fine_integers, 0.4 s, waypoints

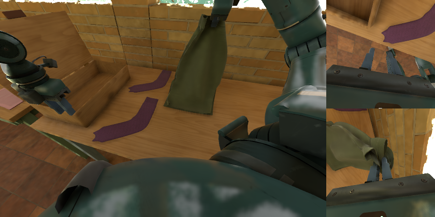R 444 -463 395, 48 -50 -72, 51 -51 69, 8. L 486 133 187, 0 0 -100, -61 -79 0, 32. Base. Head -30 48. Camera 98 -39 477, 58 -34 -74, -50 -87 0
44438,-46258,39513,22272,9141,3482,834,48649,13316,18741,-29721,10131,13,3196,0,0,0,-5251,8385

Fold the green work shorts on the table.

44384,-46295,40092,22049,9046,3580,446,48640,13307,18709,-29720,10131,9,3196,-4,-4,0,-5252,8385
